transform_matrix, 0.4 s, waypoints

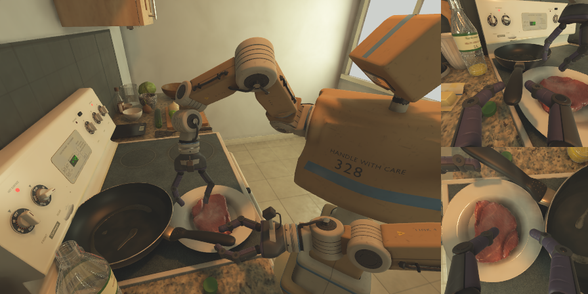R 370 -430 91, 26 23 -94, 63 -77 -1, 53, tips 0 -35 146, 0 35 146. L 437 -288 94, 36 -90 -24, -93 -37 0, 34, tips 0 26 146, 0 -25 146. Camera 723 -107 552, -72 -47 -51, -54 84 -1
right matrix: 0.728 0.633 0.264 0.370 0.590 -0.774 0.230 -0.430 0.350 -0.012 -0.937 0.091; gripper: 0.053; thumb: 0.000 -0.035 0.146; index: 0.000 0.035 0.146
left matrix: 0.092 -0.928 0.362 0.437 -0.225 -0.373 -0.900 -0.288 0.970 0.002 -0.243 0.094; gripper: 0.034; thumb: 0.000 0.026 0.146; index: 0.000 -0.025 0.146

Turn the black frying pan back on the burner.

right matrix: 0.962 0.183 0.201 0.392 0.153 -0.975 0.158 -0.399 0.226 -0.122 -0.967 0.138; gripper: 0.054; thumb: 0.000 -0.036 0.146; index: 0.000 0.035 0.147
left matrix: 0.087 -0.933 0.348 0.424 -0.224 -0.359 -0.906 -0.254 0.971 0.001 -0.240 0.127; gripper: 0.060; thumb: 0.000 0.038 0.146; index: 0.000 -0.038 0.146
